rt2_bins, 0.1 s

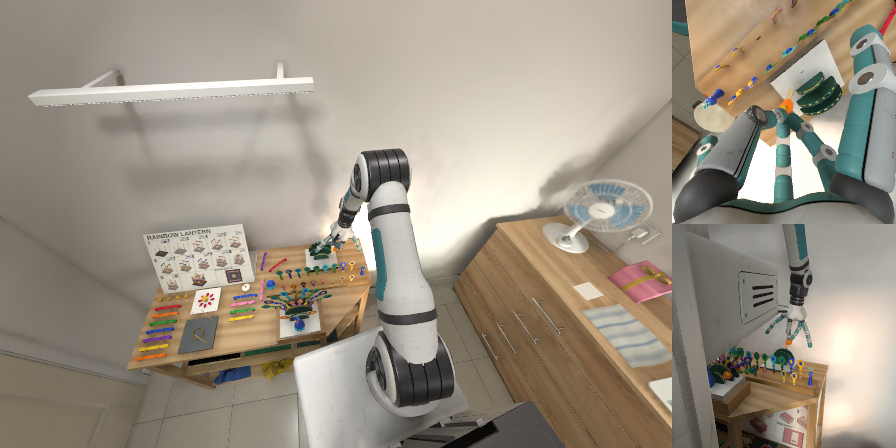R 614 -50 194, 5 17 -98, 98 -18 2, 1, tips 0 -7 146, 98 -32 140, 7 6 147, -6 6 147, -99 -32 140. Base. Camera 18 161 1037, 63 -22 -74, -32 -95 0

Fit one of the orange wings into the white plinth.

0 136 123 116 142 126 128 255 128 128 128 128 128 128 128 128 128 128 128 128 128 128 128 128 128 128
